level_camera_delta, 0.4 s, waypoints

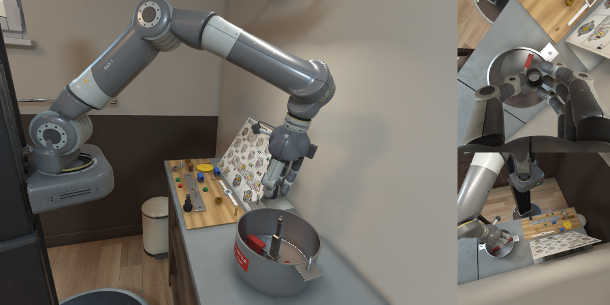R 146 309 583, -14 98 12, 50 -4 87, 31, tips 0 -26 176, 30 19 176, 0 28 179, -30 18 177. Camera 525, 3 36 93, 100 -9 0

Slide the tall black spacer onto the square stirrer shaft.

R522504446500500500485t500506498i500500500m500490497r500500500
